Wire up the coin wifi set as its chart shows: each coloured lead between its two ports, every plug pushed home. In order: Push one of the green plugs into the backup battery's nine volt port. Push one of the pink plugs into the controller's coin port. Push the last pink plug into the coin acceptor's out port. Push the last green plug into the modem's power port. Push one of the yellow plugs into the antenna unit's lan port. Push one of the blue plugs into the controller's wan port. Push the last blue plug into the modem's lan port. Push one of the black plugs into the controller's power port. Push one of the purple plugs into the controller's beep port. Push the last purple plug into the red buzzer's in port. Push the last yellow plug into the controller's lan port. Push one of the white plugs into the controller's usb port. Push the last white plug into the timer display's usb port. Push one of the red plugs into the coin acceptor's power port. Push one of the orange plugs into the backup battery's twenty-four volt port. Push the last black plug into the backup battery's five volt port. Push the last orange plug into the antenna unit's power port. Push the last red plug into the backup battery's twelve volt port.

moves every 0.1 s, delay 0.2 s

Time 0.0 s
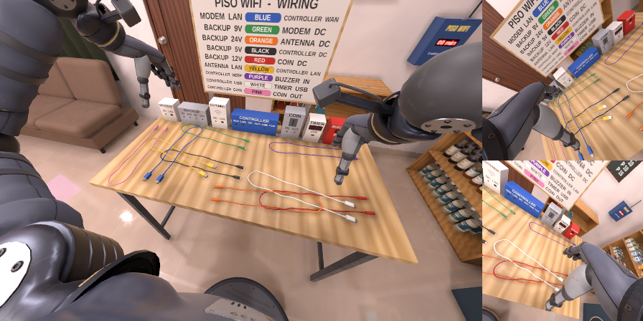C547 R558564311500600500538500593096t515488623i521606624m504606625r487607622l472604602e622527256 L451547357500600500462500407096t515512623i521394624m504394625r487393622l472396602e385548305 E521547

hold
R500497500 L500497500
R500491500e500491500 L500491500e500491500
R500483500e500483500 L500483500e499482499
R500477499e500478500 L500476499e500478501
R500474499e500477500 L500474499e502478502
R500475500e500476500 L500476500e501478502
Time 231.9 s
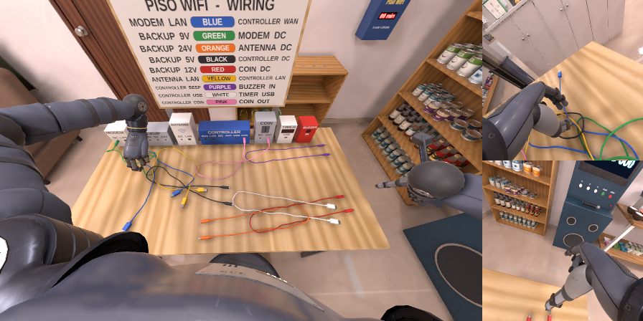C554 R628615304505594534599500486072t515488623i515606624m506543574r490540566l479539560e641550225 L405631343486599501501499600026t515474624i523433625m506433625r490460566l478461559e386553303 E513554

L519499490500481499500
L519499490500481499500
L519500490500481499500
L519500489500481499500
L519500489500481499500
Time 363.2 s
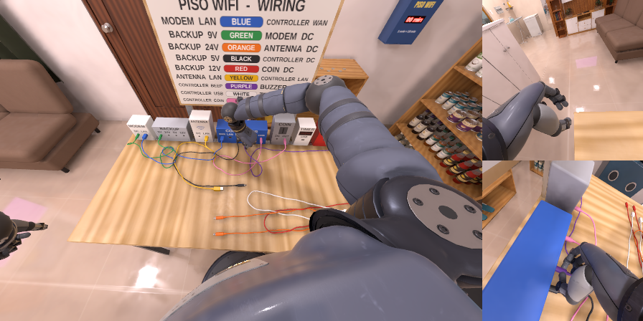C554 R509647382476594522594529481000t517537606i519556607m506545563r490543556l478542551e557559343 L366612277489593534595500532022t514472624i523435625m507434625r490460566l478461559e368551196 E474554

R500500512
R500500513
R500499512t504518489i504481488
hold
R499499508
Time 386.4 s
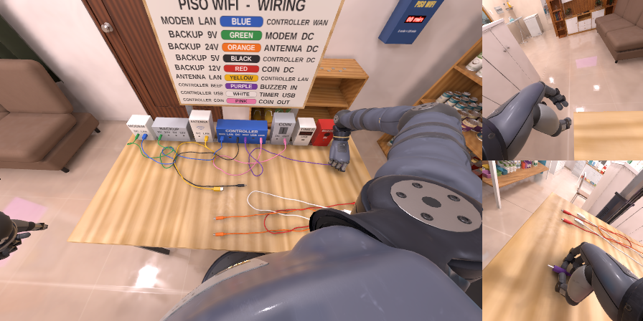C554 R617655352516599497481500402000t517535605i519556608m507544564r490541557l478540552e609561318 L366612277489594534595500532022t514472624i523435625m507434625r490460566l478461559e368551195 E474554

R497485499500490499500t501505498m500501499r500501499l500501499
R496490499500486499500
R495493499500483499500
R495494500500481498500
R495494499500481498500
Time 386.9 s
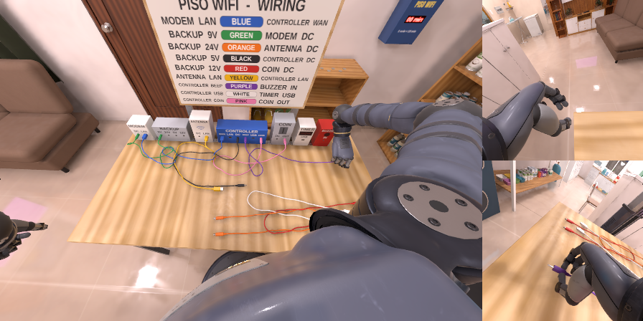C554 R616649352518598500498500400001t518534606i519556608m507545563r490543556l478542551e613558315 L366612277489593534595500532022t514472624i523435625m507434625r490460566l478461559e368551195 E474554

R495494499500481499500
R495496499500481499500
R495497499500481498500
R495498499501481498500
R494498499501481499500
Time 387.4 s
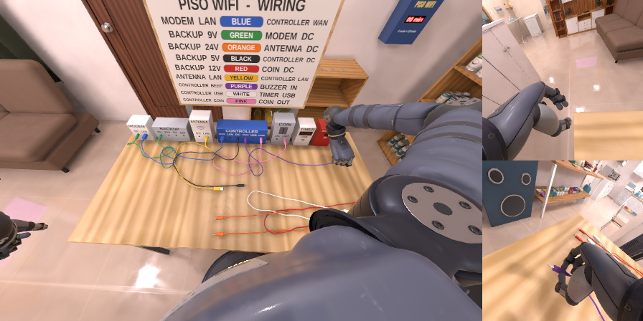C554 R613646352519598507533500406001t518534606i519556608m507545563r490543556l478542551e615556312 L366612277489593534595500532022t514472624i523435625m507434625r490460566l478461559e368551195 E474554

R495499499501481499500
R495499499501481499500
R495499499501482499500
R495499499501481499500
R496499499501481499500
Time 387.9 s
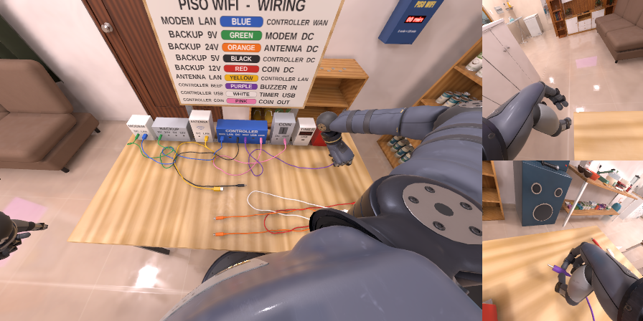C554 R610645352517597515564501423001t518534606i519556608m507545563r490543556l478542551e618555309 L366612277489593534595500532022t514472624i523435625m507434625r490460566l478461559e368551195 E474554

R496499499501481499500
R495499499501481499500
R495500499501481499500
R495499500501481499500
R495499500502482500500
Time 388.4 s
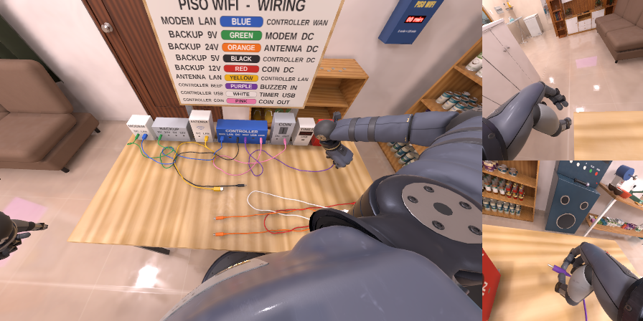C554 R607645352513597522586500450001t518534606i519556608m507545563r490543556l478542551e620554305 L366612277489593534595500532022t514472624i523435625m507434625r490460566l478461559e368551195 E474554

R495499499502482500500
R496499500501482499500
R496499502501482499500
R497499507501485500500
R498499513501490500500
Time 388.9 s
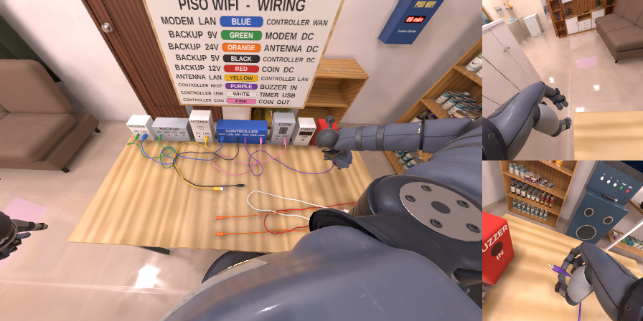C554 R604644353505596528599500485001t518534606i519556608m507545562r490543556l478542551e624553299 L366612277489593534595500532022t514472624i523435625m507434625r490460566l478461559e368551195 E474554

R499500517501495500500
R500500515
R500500510
hold
hold
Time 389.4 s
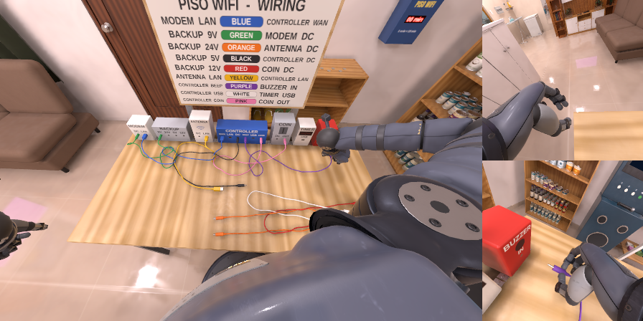C554 R604644359502596529600500494001t518534606i519556608m507545562r490543556l478542551e623554300 L366612277489594534595500532022t514472624i523435625m507434625r490460566l478461559e368551195 E474554

hold
hold
hold
R501502506498501500500
R501503513496502501500
R500505520494502501500
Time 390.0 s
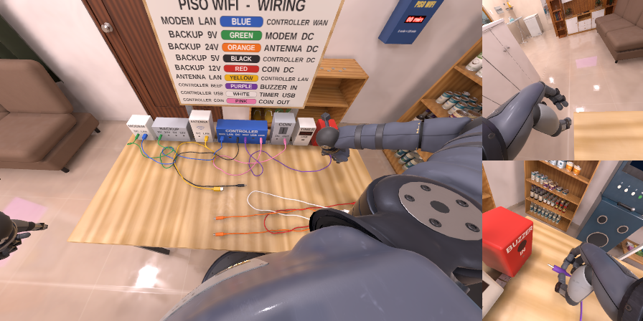C554 R604644359502596529600500494001t518534606i519556608m507545563r490543556l478542551e623554300 L366612277489593534595500532022t514472624i523435625m507434625r490460566l478461559e368551195 E474554

R500506523493503501500e485500524
R500505522494503500500e484500522
R500502519496502500500t501506497i501494497
R501502512497501500500i501495497
R501500509
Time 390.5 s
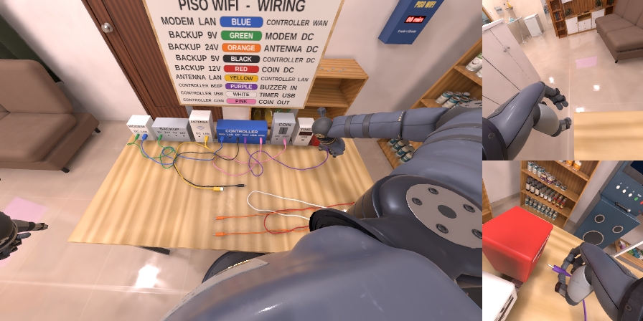C554 R604647370502598518599500489001t518534606i519556608m507545562r490543556l478542551e616555311 L366612277489594534595500532022t514472624i523435625m507434625r490460566l478461559e368551195 E474554

R501500507
R500500506
R500500504
R500500503
hold
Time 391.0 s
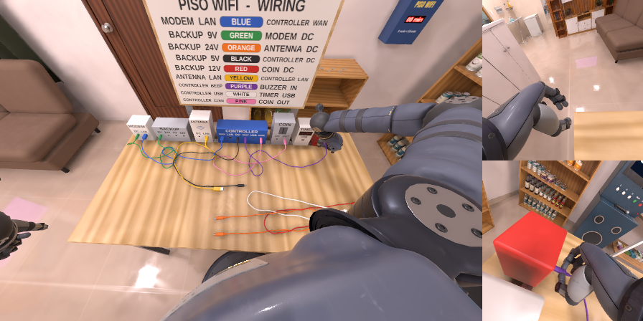C554 R605647374502599517599500489001t518534606i519556608m507545562r490543556l478542551e614555313 L366612277489593534595500532022t514472624i523435625m507434625r490460566l478461559e368551195 E474554

Rt501507497i501494497
Rt501508496i501493496
Rt502509495i502492495
Rt502512494i502489494
Rt503518490i504484489m500500501r500500501
R500499502t503519489i504482488
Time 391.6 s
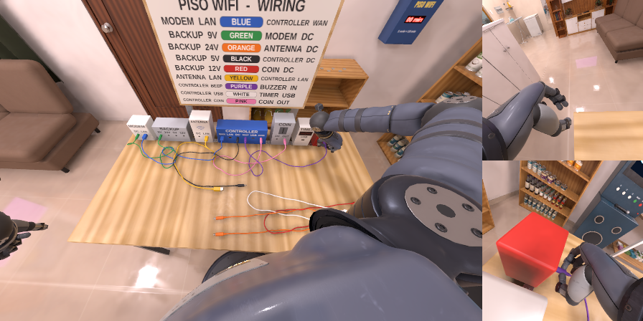C554 R605647374502599517599500489001t517535606i519556608m507545562r490543556l478542551e614555314 L366612277489593534595500532022t514472624i523435625m507434625r490460566l478461559e368551196 E474554

R500499504t503519489r500501500
R499499506
R498500507m500500499
R498500508
R499499509
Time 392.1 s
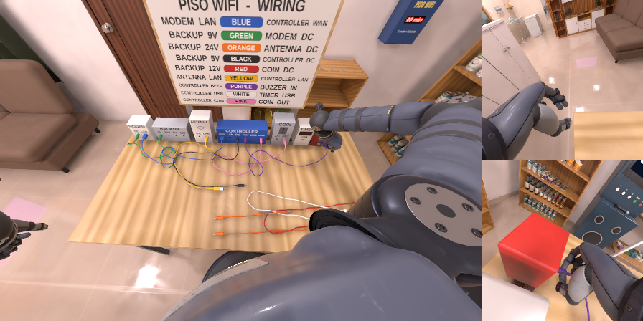C554 R605647375502599517599500489000t517536606i519556608m507545563r490543556l478542551e614555314 L366612277489593534595500532022t514472624i523435625m507434625r490460566l478461559e368551196 E474554

R499499510
R499500511
R499500512
R499499513
hold
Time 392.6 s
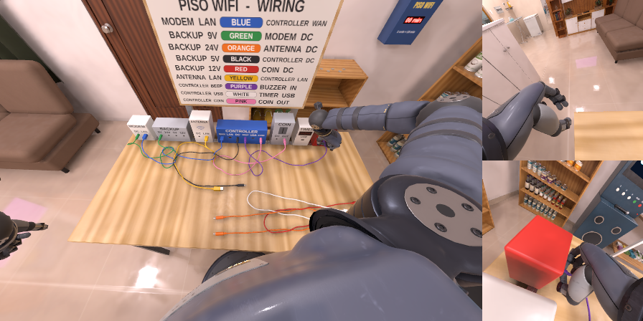C554 R605647378502599516599500488000t515536605i519556608m507545562r490543556l478542551e613556316 L366612277489593534595500532022t514472624i523435625m507434625r490460566l478461559e368551196 E474554

hold
hold
R497500510
hold
R496499510
R496499508
